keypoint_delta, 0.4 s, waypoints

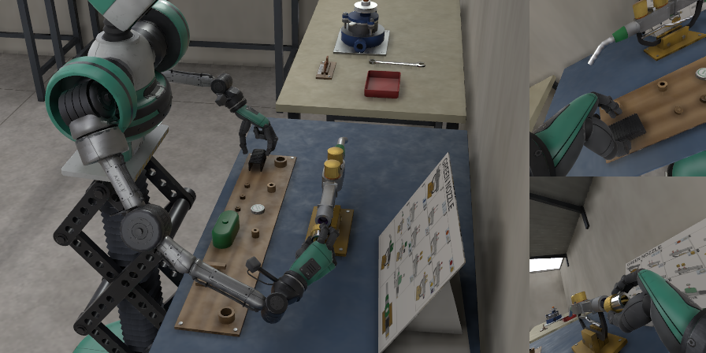R 92 1040 1409, 18 12 98, 77 -64 -6, 28, tips 14 24 124, 24 67 125, 6 68 125, -10 42 56, -22 42 51. L -58 1113 1939, -2 97 -23, -99 1 15, 52, tips 15 -13 124, 24 -80 125, 6 -80 125, -10 -40 66, -22 -40 59. Base. Camera 1969, -2 53 85, 100 3 0

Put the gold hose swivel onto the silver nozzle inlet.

R501515512522459504500480497t502521494i499491498m500490497r500500500l501500500 L500500500t500500500i500500500m500500500r500500500l500500500 B500500500
